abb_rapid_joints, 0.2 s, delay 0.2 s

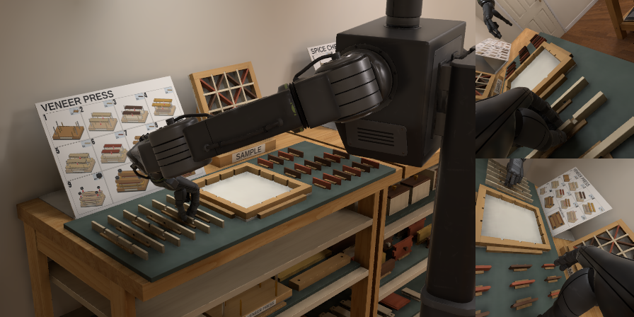R joints -38 61 38 118 83 -62 -24, 379 -413 163, 0 0 -100, 87 50 0, 81, tips 13 -11 103, 20 89 104, 5 90 105, -9 33 56, -18 32 50. L joints 66 27 -92 68 113 -57 -79, 511 63 31, 1 0 -100, 27 96 0, 2, tips 12 -32 105, 17 -47 105, 3 -47 104, -8 -34 56, -18 -33 50. Torso joints 831. Base. Camera -320 1216 705, 48 -80 -35, -86 -51 0
T_ROB_R: MoveAbsJ [-38.3,61.5,38.3,117.9,83.0,-62.5,-23.9], vmax, fine, tool0;
T_ROB_R: g_MoveTo 80.6;
T_ROB_R: Set_thumb [12.7,-10.6,103.2];
T_ROB_R: Set_index [19.7,89.0,104.3];
T_ROB_R: Set_middle [5.5,89.6,105.3];
T_ROB_R: Set_ring [-8.5,33.4,55.6];
T_ROB_R: Set_little [-17.9,32.4,50.1];
T_ROB_L: MoveAbsJ [66.1,27.1,-92.0,68.2,113.2,-56.9,-79.4], vmax, fine, tool0;
T_ROB_L: g_MoveTo 2.2;
T_ROB_L: Set_thumb [12.2,-32.2,104.9];
T_ROB_L: Set_index [17.4,-47.0,105.2];
T_ROB_L: Set_middle [2.8,-46.9,104.4];
T_ROB_L: Set_ring [-8.3,-34.2,55.6];
T_ROB_L: Set_little [-18.1,-33.2,49.7];
Set_torso [831.3];
Set_base [0.0,0.0,0.0];

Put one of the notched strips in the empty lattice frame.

T_ROB_R: MoveAbsJ [-38.3,61.5,38.5,117.9,83.1,-62.6,-23.9], vmax, fine, tool0;
T_ROB_R: Set_thumb [12.5,-10.3,103.3];
T_ROB_R: Set_index [19.2,89.0,104.3];
T_ROB_R: Set_ring [-8.6,33.6,56.1];
T_ROB_R: Set_little [-17.4,32.4,50.2];
T_ROB_L: MoveAbsJ [68.2,28.2,-92.6,70.9,113.6,-57.2,-77.1], vmax, fine, tool0;
T_ROB_L: g_MoveTo 0.0;
T_ROB_L: Set_thumb [12.7,-40.2,102.5];
T_ROB_L: Set_index [17.8,-42.7,104.2];
T_ROB_L: Set_middle [3.4,-43.3,102.6];
T_ROB_L: Set_ring [-8.3,-34.3,55.2];
T_ROB_L: Set_little [-18.0,-33.2,49.6];
Set_base [0.0,-0.1,0.0];
